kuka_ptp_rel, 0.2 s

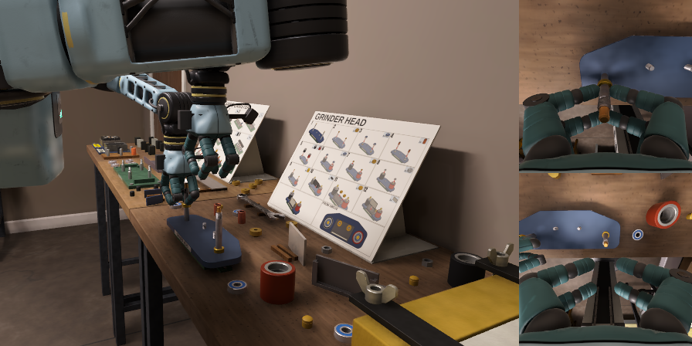R joints 98 23 -92 115 -83 88 1, 355 -13 167, 0 0 -100, 0 -100 0, 23, tips 19 -20 109, 19 20 109, -19 19 109, -19 -19 109. L joints 92 57 -109 129 -100 76 -16, 355 177 62, 0 -1 -100, 1 -100 1, 9, tips 19 12 109, 19 -13 109, -19 -6 107, -19 6 107. Torso joints 734. Base. Camera 110 -666 334, 46 86 -21, 89 -46 3

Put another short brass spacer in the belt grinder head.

R: GRIP(23.8)
L: PTP_REL {A1 -1.55, A2 -0.61, A3 -0.72, A4 -0.93, A5 -1.78, A6 -1.18, A7 0.20}
L: GRIP(0.0)
